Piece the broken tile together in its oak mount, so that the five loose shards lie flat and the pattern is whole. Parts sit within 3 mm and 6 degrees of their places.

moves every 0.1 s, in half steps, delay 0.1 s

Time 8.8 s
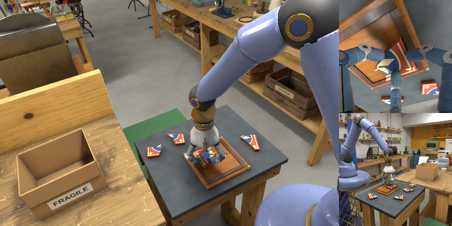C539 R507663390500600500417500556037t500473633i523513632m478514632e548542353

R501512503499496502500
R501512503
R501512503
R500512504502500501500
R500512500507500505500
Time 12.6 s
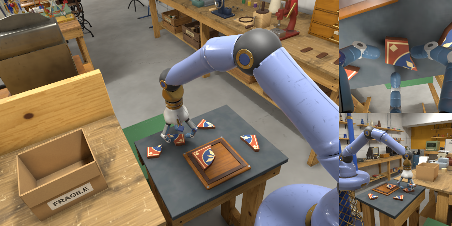C539 R486668424500600500407500536052t500466634i530517635m471517635e535565373

R499520502
R500516500
R501510498
hold
R500500500
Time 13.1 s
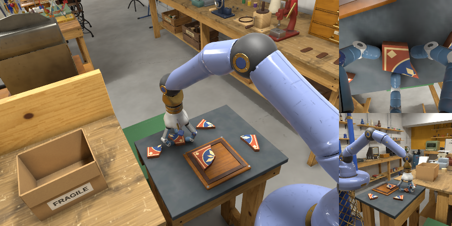C539 R486672424500600500407500536052t500466634i530517635m471517635e534567374

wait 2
Rt500504499i498499497m502499497
Rt500506498i496498497m504498497
Rt500505499i496498498m504498498
Rt500502499i496498499m504498499
Rt500497501i498499499m502499499
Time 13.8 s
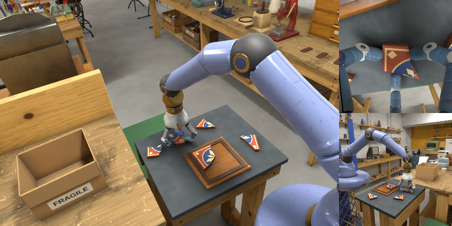C539 R486672424500600500407500536044t500471633i527515633m474516633e534567374

Rt500499500i495497497m505497497
Rt500504499i492495496m508495496
Rt500506498i491495496m509495496
Rm507496497
R500492500
R501484498500502500500
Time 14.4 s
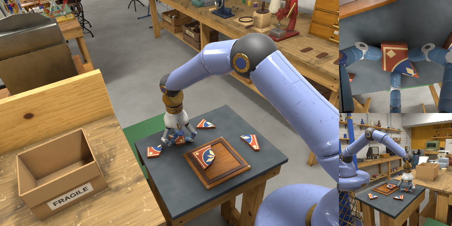C539 R485672424500600500407500536042t500469634i525514632m476514632e534567374

R504470495500504500500
R507460490500510500500i492495496
R518458475500522500500
R529464454500538500500
R542476433500554500500e516440444
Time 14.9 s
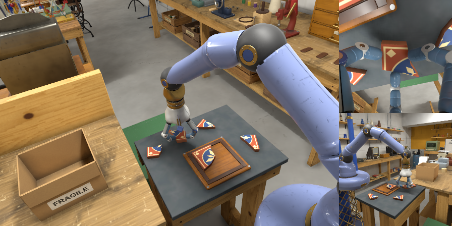C539 R489663418500600501414499551042t500469634i525515632m476513632e537558368

R552488420498566499500e515440437
R557496414498572499500
R558498412498574499500
R555500413498572499500t500506497i493494496
R555500415498570499500
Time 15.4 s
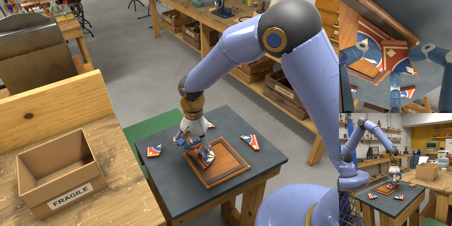C539 R503662397499600500461500592042t500469634i525515632m476513632e543544352

R549500423500564500500
R541502435500554500500
R529506454499538497500
R519506471499524497500
R508504486498512499500
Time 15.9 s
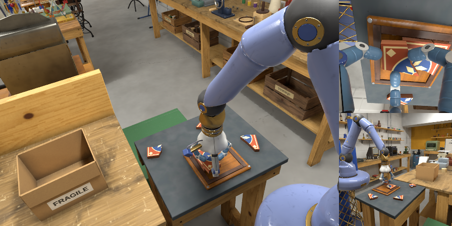C539 R513663382500600501503499600042t500469634i525514632m477513632e547538342

Ri493493496m505498498
R500500500
hold
R502500501
R504506502503502499500
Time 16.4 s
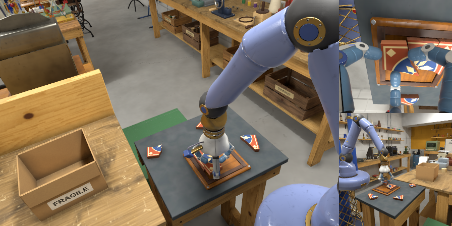C539 R513663381500600500504500600042t500469634i525514632m477513632e547538342

R503510503504506500500
R501512503
R499514502
R499514502
R497512501502500501500
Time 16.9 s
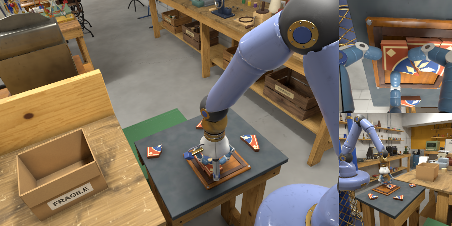C539 R513667382500600502507498600042t500469634i525514632m477513632e545539343

R500508500508500508500
R501506498511500514500
R503504499509500510500t500507496i493492495
hold
hold
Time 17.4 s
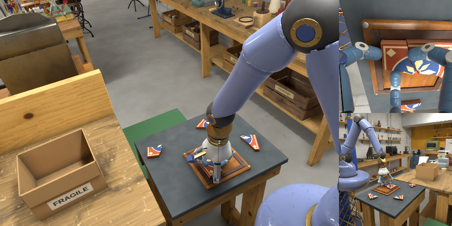C539 R513669382493599508507493599042t500469633i526514632m477513632e546538343

hold
R501498498t500506497i495494497m503498499
Rt500502499i498498499m501499500
Rt500499501i500501500m499500500
R500498500i501501500m499501500
Rt500498502i502501500m498502500
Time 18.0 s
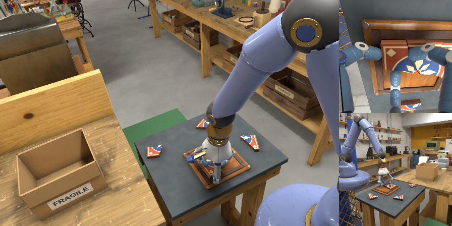C539 R513668382494599508507493599042t500469634i526514632m477513632e546538343

Rt500499500i503502501m495503501
R500498500t500499500i503502502m495503502
R497490503500498500500t500497502i504503504m494503505
R490480507500494500500
R469476517499482497500
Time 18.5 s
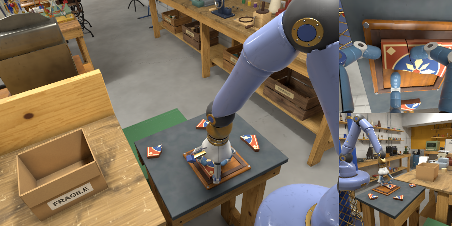C539 R513667382493600507506493600053t500466636i530517635m470517635e547538342

R446478529500470496500
R420488544498456495500i500500501
R401496553498446495500
R395502557498442495500
R393502556498438495500
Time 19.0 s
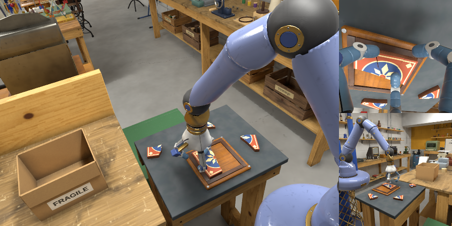C539 R494663392496600504470495595056t500465637i531518637m469518637e537546350

R395500557498440495500
R395502557497440497500
R407506549499448497500
R421510542498456499500
R444514528500468500500
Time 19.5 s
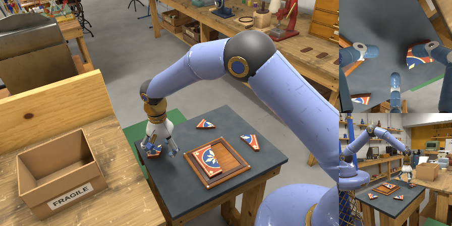C539 R468664405500600500427500568056t500465637i531518637m469518637e524565363

R465518520500480500500
R483512508
R495504502501498503500
hold
hold
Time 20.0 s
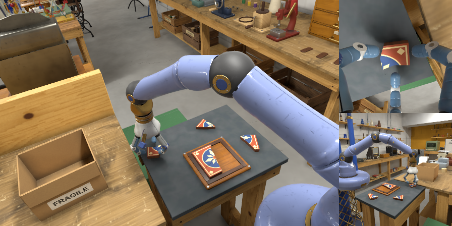C539 R461667409500600500419500558056t500465637i531518637m469518637e521571365

R498506499
R499514497
R499522497
R501524498
R500518500
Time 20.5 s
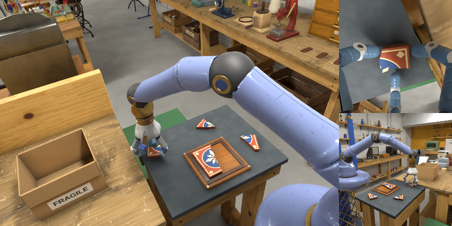C539 R461670408500600500419500559056t500465637i531518637m469518637e521572366

R500510500
R500504500
hold
hold
hold
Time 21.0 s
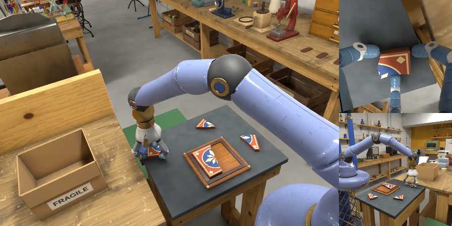C539 R461672408500600500419500559055t500465637i531518637m469518637e520573366

Rt500505496i496498495m504498496
hold
Ri496498496m504498496
Rt500500501i500499500m499500500
Rt500500502i497498499m503498499
Rt500503501i493496498m507496498
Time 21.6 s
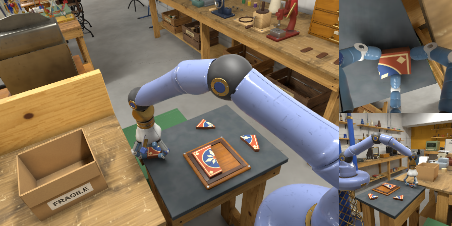C539 R461672408500600500419500559049t500467635i528516633m472516634e520573366

Rt500506498i490495496m510494496
Ri492495497m508495497
R500494500t500509494i490494495m509495495
R500488500
R502476501500502500500t500508495
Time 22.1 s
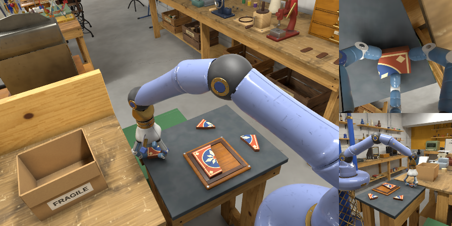C539 R461671408500600500419500559045t500469634i526515633m474515633e521573366

R504466500500506500500m509494495
R515460500500518500500t500507496
R529460499500536500500
R544472500500556500500
R555486498500574500500
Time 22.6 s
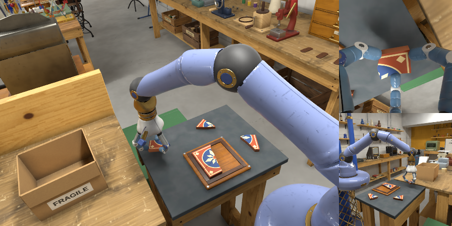C539 R467662408499600500436499577045t500468633i526515633m474515633e524564363

R563496497499584497500
R567498497499588497500
R566498498500586500500
R566498498500588500500i491493495m508494496
R566498498500588500500
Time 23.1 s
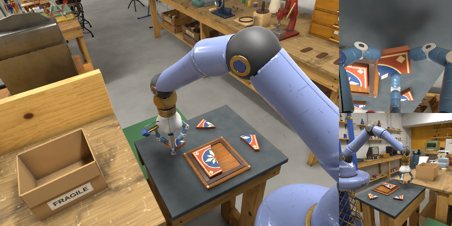C539 R483662408499600500509500600045t500468633i526515633m474515633e530555357

R564498498501586498500
R566498498501588498500
R566498498499588497500
R566498498500588500500
R566500498500588500500
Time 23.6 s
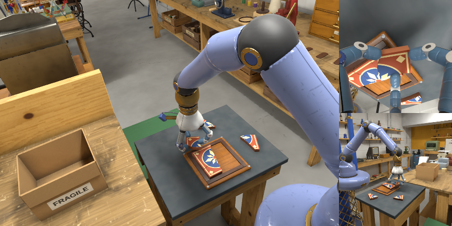C539 R501662408499600500578500563045t500468633i526515633m474515633e533549352

R564498498501586498500
R564498498499586497500
R560500498501582498500
R555502500501572498500
R542504499500554500500
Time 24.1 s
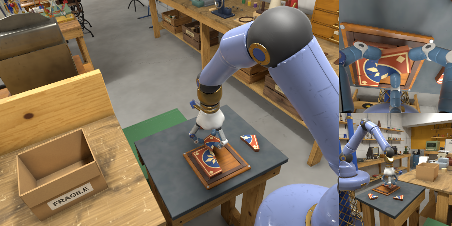C539 R517662407500600500600500493045t500468633i526515633m474515633e536546349

R527506499500536500500
R515506500501520498500t500508496i492492495m507493496
R506504501501508498500
hold
hold
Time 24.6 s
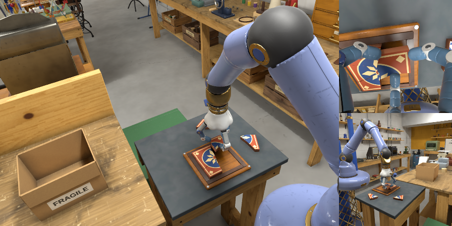C539 R521663407500600500597500475045t500468633i526514633m474514633e535546349

hold
R499508497499500493500
R500516496499502488500
R499516497498502490500
R499512497
